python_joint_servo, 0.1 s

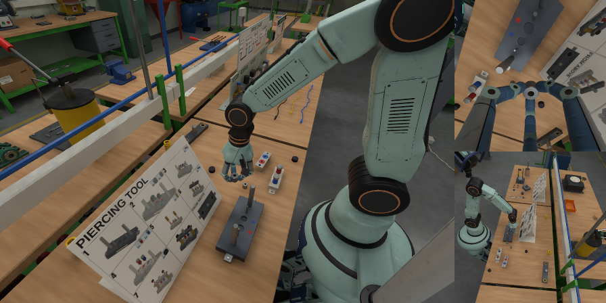R joints -1 5 128 -1 40 -1, 351 4 172, 1 -1 -100, 100 5 1, 20, tips 0 -17 146, 16 10 146, -17 10 146. Torso joints 302. Base. Camera 212 471 704, 26 -71 -66, -93 -37 4
arm.servo_j([-0.016, 0.091, 2.238, -0.012, 0.694, -0.023])
arm.gripper.move(0.020)
arm.move_thumb(0.000, -0.017, 0.146)
arm.move_index(0.016, 0.010, 0.146)
arm.move_middle(-0.017, 0.010, 0.146)
torso.move(0.302)
base.move(0.000, 0.000, 0.000)

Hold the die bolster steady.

arm.servo_j([-0.058, 0.060, 2.283, -0.008, 0.688, -0.263])
arm.gripper.move(0.006)
arm.move_thumb(0.000, -0.005, 0.140)
arm.move_index(0.001, 0.000, 0.137)
arm.move_middle(-0.001, 0.001, 0.137)
